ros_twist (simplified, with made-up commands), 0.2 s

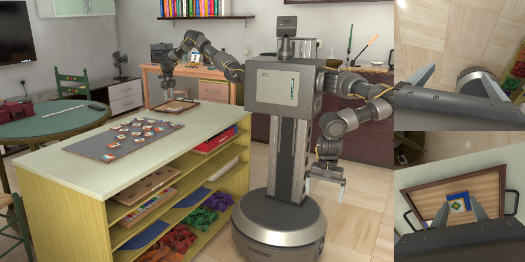R -52 -833 806, 0 0 -100, -100 -4 0, 49. L 480 344 686, 0 0 -100, 0 -100 0, 110. Base. Camera 1676 592 1375, -77 -54 -34, -56 83 -3

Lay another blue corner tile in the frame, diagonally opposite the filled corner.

right_twist: {linear: {x: -0.197, y: -0.045, z: -0.021}, angular: {x: 0.00, y: 0.00, z: 0.00}}
right_gripper: {position: 0.039}
left_twist: {linear: {x: 0.000, y: 0.000, z: 0.000}, angular: {x: 0.00, y: 0.00, z: 0.00}}
left_gripper: {position: 0.110}
cmd_vel: {linear: {x: 0.000, y: 0.000}, angular: {z: 0.00}}
